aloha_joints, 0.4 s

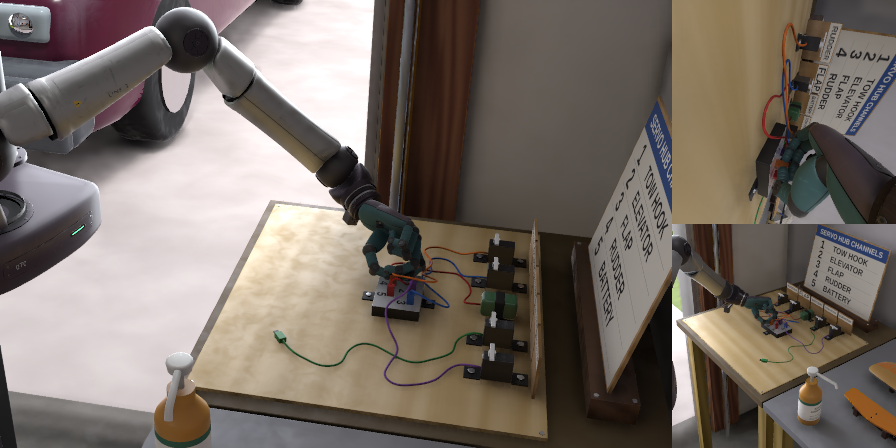R joints -60 72 -13 63 113 -62 -122, 573 350 30, 31 -81 -50, 93 36 1, 0, tips 18 35 106, 19 58 107, 5 37 104, -10 41 57, -21 41 52. Torso joints 754. Camera 1027 -842 833, -37 79 -48, 89 45 4
[-1.055, 1.251, -0.223, 1.106, 1.972, -1.081, -2.128, 0.00, 0.018, 0.035, 0.106, 0.019, 0.058, 0.107, 0.005, 0.037, 0.104, -0.010, 0.041, 0.057, -0.021, 0.041, 0.052, 0.754]

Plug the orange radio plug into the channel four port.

[-1.052, 1.240, -0.219, 1.116, 1.973, -1.081, -2.138, 0.20, 0.017, 0.025, 0.107, 0.016, 0.070, 0.108, 0.007, 0.049, 0.069, -0.010, 0.040, 0.066, -0.020, 0.039, 0.060, 0.754]
